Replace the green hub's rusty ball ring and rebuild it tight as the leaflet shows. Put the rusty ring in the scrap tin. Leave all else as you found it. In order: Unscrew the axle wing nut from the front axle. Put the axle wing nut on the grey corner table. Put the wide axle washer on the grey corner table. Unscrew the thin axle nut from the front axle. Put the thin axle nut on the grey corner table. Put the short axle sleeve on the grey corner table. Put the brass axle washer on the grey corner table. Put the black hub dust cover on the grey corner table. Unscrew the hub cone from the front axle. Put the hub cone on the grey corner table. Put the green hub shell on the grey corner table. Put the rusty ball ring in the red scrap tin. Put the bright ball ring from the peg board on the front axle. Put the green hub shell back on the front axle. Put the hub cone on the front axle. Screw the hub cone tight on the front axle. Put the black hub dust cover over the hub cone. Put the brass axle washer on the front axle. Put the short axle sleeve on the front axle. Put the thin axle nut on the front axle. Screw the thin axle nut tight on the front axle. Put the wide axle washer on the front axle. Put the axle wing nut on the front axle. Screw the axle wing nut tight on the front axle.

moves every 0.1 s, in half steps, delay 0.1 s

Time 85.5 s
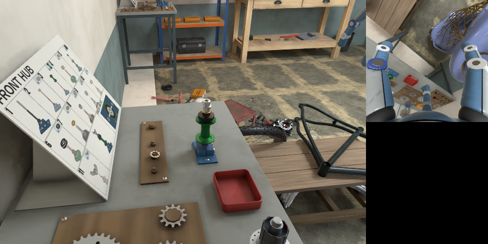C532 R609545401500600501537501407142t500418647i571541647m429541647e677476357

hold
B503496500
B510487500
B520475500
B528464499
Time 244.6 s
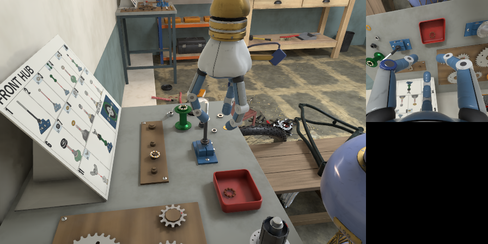C532 R515563361500600500457500410044t500470647i526515647m474515647e590468341

R413498557502396499500e408538497
R414500555501398502500e415538513
R412502555501398502500
R412506555501398502500
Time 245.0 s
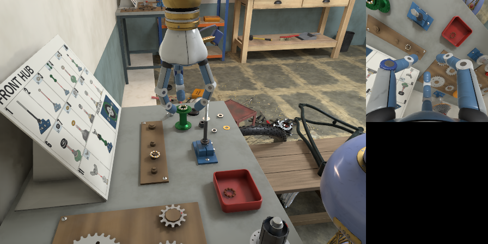C532 R497562372501600500528500404044t500470647i526515647m474515647e571476340

R416520554501402502500
R425536548500408500500e435548557
R446552537500422500500e461534585
R467562524498436501500e490518608
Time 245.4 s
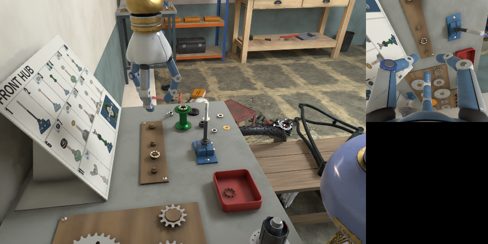C532 R481567382502600501582499443044t500470647i526515647m474515647e555485349

R481560512499446503500e505516617
R483560507499450503500e506526619
R487574505499452503500e501542614
R494594502499452503500e497558609
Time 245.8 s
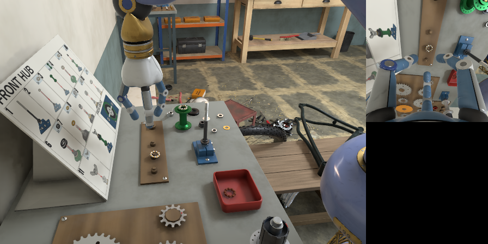C532 R477580385502600501597499478044t500470647i526515647m474515647e553491372

R497592499499466503500e494560587
R498570496497484503500e494542548
R500542496e492522518
R501524497
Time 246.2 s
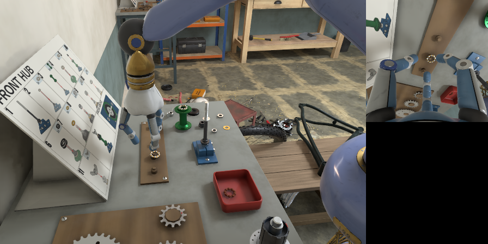C532 R476596385500600500600500498044t500470647i526515647m474515647e551502389

hold
R501504502
hold
hold
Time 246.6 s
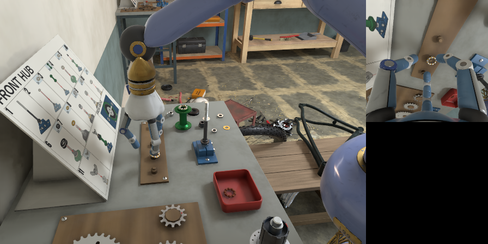C532 R476599385500600500600500497044t500470647i526515647m474515647e551503390

R504498500500542500500
R508498499501582502500
R509498501499602503500
R509498501499602503500
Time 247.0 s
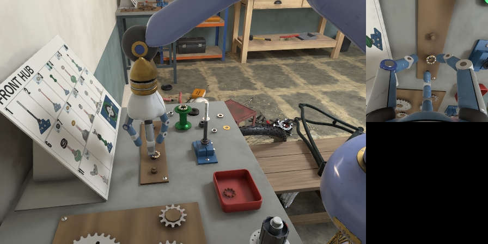C532 R477599385499600500592501461044t500470647i526515647m474515647e551501388

R507500501499604503500
R506498500499604503500
R507498501497602503500
R507498501497602503500
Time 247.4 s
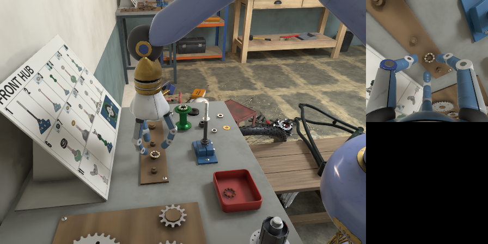C532 R479598385497600500541501409044t500470647i526515647m474515647e552497383

R506500500496602502500
R506500500496602502500
R507500501494604502500
R509498501494604502500
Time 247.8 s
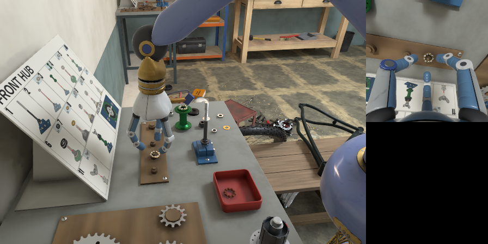C532 R480599385495600500469498405044t500470647i526515647m474515647e552494377

R507498501494602502500
R507498501494600502500
R509500501494602502500
R509500501494596500500
